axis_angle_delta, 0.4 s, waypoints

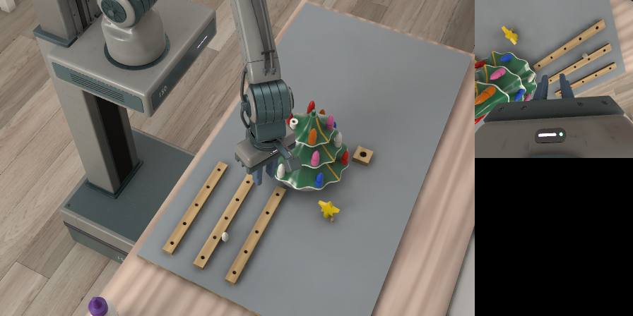R 528 -240 166, 0 0 -100, -46 -89 0, 23. Base. Camera 786 -859 1155, -27 52 -81, 89 46 0

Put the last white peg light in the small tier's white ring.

position: -3.9 -9.8 -9.7; rotation: -0.01 0.00 1.00 12.4
base: 0.0 0.0 0.0
